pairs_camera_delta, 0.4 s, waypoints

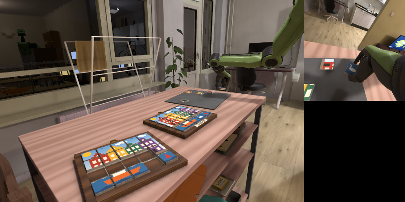R 476 -97 1175, -2 90 43, 93 -14 34, 25, tips 15 19 124, 15 74 125, 6 45 63, -10 42 56. Base. Camera 335, -5 -96 -29

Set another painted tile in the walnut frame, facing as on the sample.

position x=-19 y=+14 z=-34 rotation rx=-1.8 ry=-16.7 rz=-2.9 grip=-15 thumb thumb_x=+0 thumb_y=+11 thumb_z=-2 index index_x=+1 index_y=-12 index_z=-2 middle middle_x=+0 middle_y=+0 middle_z=+0 ring ring_x=+0 ring_y=-1 ring_z=+1 | base forward=+0 left=+0 turn_left=+0.1
